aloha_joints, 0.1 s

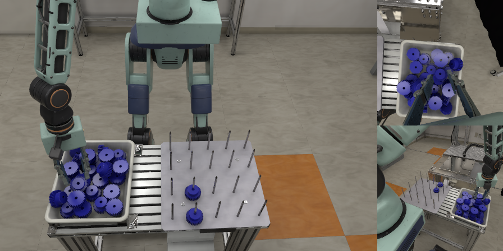R joints 34 53 2 100 9 19 -62, 493 -272 109, 16 -1 -99, 34 -94 7, 43. Torso joints 346. Base. Camera 958 -6 871, -64 6 -76, 5 100 4
[0.589, 0.932, 0.026, 1.740, 0.163, 0.334, -1.074, 0.31, 0.346, 0.000, 0.000, 0.000]

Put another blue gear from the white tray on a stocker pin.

[0.587, 0.931, 0.025, 1.745, 0.163, 0.327, -1.072, 0.31, 0.346, 0.000, 0.000, 0.000]
